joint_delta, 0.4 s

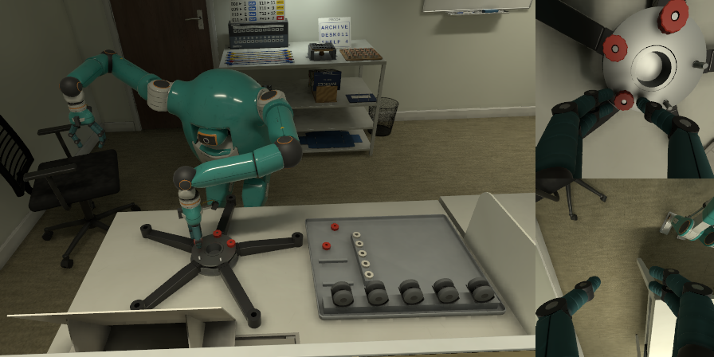R joints 114 138 -85 130 108 -88 -94, 284 -472 192, 1 0 -100, -35 94 0, 67, tips 0 -43 145, 12 41 147, -12 42 147. L joints 107 53 -79 94 -91 82 102, 538 112 62, 1 0 -100, 80 59 1, 31, tips 0 25 145, 12 -24 146, -12 -24 146. Torso joints 377. Base. Camera 1268 613 872, -78 -27 -56, -31 95 -3

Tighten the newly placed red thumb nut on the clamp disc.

R501501502500501499500501t500500500i500500500m500500500 L506505493504505495974499t500500500i500500500m500501500 B500500500
